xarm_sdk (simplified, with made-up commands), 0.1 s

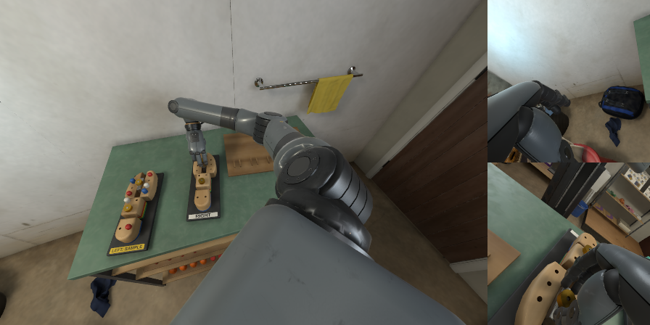R 534 -331 78, 0 0 -100, -74 68 0, 29, tips 17 24 124, 26 69 125, 6 69 124, -13 41 66. L 415 444 356, 0 0 -100, -100 0 0, 96, tips 17 13 122, 29 -106 123, 6 -107 125, -18 -107 121. Base. Head -52 50. Camera 98 -60 629, 39 -51 -77, -79 -61 0
right.set_servo_cartesian([534.2, -330.9, 78.0, -179.8, -0.1, -132.5])
right.set_gripper_position(253)
right.move_thumb(16.7, 24.0, 123.9)
right.move_index(25.5, 68.9, 124.7)
right.move_middle(5.6, 69.4, 124.3)
right.move_ring(-13.2, 40.7, 66.0)
left.set_servo_cartesian([414.9, 443.9, 356.3, -180.0, 0.0, -90.0])
left.set_gripper_position(850)
left.move_thumb(16.9, 12.7, 121.9)
left.move_index(29.1, -106.0, 123.5)
left.move_middle(5.6, -107.0, 124.6)
left.move_ring(-18.0, -107.0, 121.0)
base.move(0.0, 0.0, 0.0)
head.move(-52.2, 50.0)

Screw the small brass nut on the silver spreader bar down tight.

right.set_servo_cartesian([534.3, -330.9, 78.2, -179.7, 0.0, -132.6])
right.set_gripper_position(249)
right.move_thumb(16.8, 23.9, 123.9)
right.move_index(25.1, 68.7, 124.6)
right.move_ring(-13.2, 40.7, 66.1)
left.set_servo_cartesian([414.3, 443.3, 356.2, -180.0, 0.0, -90.0])
